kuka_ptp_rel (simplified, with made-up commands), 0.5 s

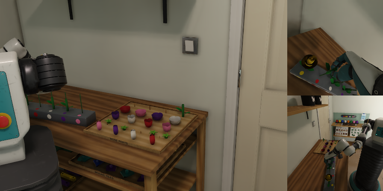R joints 67 -15 40 -37 -85 54, 699 -145 207, 0 0 -100, 70 -71 0, 3, tips 14 37 125, 23 55 126, 6 56 125, -10 41 61, -22 40 55. Torso joints 380. Base. Camera -948 -135 693, 87 -32 -37, -36 -93 -5

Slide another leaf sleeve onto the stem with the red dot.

PTP_REL {A1 -1.36, A2 -0.09, A3 0.14, A4 -0.16, A5 1.21, A6 0.17}
GRIP(0.0)
